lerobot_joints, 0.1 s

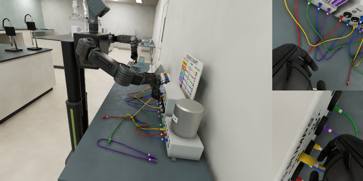R joints 71 34 -92 88 71 -52 163, 577 -53 146, 34 80 -50, -1 -53 -85, 11, tips 14 23 90, 14 56 91, 6 37 62, -8 34 55, -18 33 50. L joints 84 98 -80 129 125 -71 87, 327 246 366, -26 -91 -32, -43 -18 88, 11, tips 14 -23 91, 14 -56 92, 6 -37 62, -9 -33 55, -18 -33 50. Torso joints 873. Base. Camera 407 -1061 628, -1 91 -41, 99 6 9
{"right_j1.pos": 70.6, "right_j2.pos": 33.9, "right_j3.pos": -92.4, "right_j4.pos": 87.9, "right_j5.pos": 70.8, "right_j6.pos": -52.0, "right_j7.pos": 162.9, "right_grip.pos": 14, "right_thumb_x.pos": 14.1, "right_thumb_y.pos": 22.6, "right_thumb_z.pos": 90.2, "right_index_x.pos": 14.3, "right_index_y.pos": 56.3, "right_index_z.pos": 91.4, "right_middle_x.pos": 5.6, "right_middle_y.pos": 36.6, "right_middle_z.pos": 62.0, "right_ring_x.pos": -8.4, "right_ring_y.pos": 34.2, "right_ring_z.pos": 55.0, "right_little_x.pos": -18.1, "right_little_y.pos": 32.8, "right_little_z.pos": 49.6, "left_j1.pos": 83.6, "left_j2.pos": 98.5, "left_j3.pos": -79.5, "left_j4.pos": 129.4, "left_j5.pos": 125.5, "left_j6.pos": -70.8, "left_j7.pos": 87.0, "left_grip.pos": 14, "left_thumb_x.pos": 14.2, "left_thumb_y.pos": -22.7, "left_thumb_z.pos": 90.9, "left_index_x.pos": 14.4, "left_index_y.pos": -56.1, "left_index_z.pos": 91.8, "left_middle_x.pos": 5.7, "left_middle_y.pos": -36.9, "left_middle_z.pos": 62.0, "left_ring_x.pos": -8.6, "left_ring_y.pos": -33.5, "left_ring_z.pos": 55.2, "left_little_x.pos": -18.1, "left_little_y.pos": -32.7, "left_little_z.pos": 49.9, "t1.pos": 872.7, "forward.pos": 0.0, "left.pos": 0.0, "turn_left.pos": 0.0}

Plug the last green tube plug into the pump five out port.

{"right_j1.pos": 71.0, "right_j2.pos": 36.7, "right_j3.pos": -92.7, "right_j4.pos": 93.6, "right_j5.pos": 69.1, "right_j6.pos": -53.2, "right_j7.pos": 166.0, "right_grip.pos": 14, "right_thumb_x.pos": 14.3, "right_thumb_y.pos": 22.1, "right_thumb_z.pos": 90.4, "right_index_x.pos": 13.9, "right_index_y.pos": 56.4, "right_index_z.pos": 91.3, "right_middle_x.pos": 5.6, "right_middle_y.pos": 36.6, "right_middle_z.pos": 62.1, "right_ring_x.pos": -8.4, "right_ring_y.pos": 34.2, "right_ring_z.pos": 55.3, "right_little_x.pos": -17.9, "right_little_y.pos": 32.7, "right_little_z.pos": 49.4, "left_j1.pos": 83.6, "left_j2.pos": 98.5, "left_j3.pos": -79.5, "left_j4.pos": 129.5, "left_j5.pos": 125.5, "left_j6.pos": -70.8, "left_j7.pos": 87.0, "left_grip.pos": 15, "left_thumb_x.pos": 14.1, "left_thumb_y.pos": -22.7, "left_thumb_z.pos": 90.9, "left_index_x.pos": 13.9, "left_index_y.pos": -56.6, "left_index_z.pos": 92.0, "left_middle_x.pos": 5.7, "left_middle_y.pos": -36.2, "left_middle_z.pos": 61.7, "left_ring_x.pos": -8.9, "left_ring_y.pos": -33.8, "left_ring_z.pos": 55.1, "left_little_x.pos": -17.9, "left_little_y.pos": -32.7, "left_little_z.pos": 50.0, "t1.pos": 872.7, "forward.pos": 0.1, "left.pos": 0.0, "turn_left.pos": 0.0}
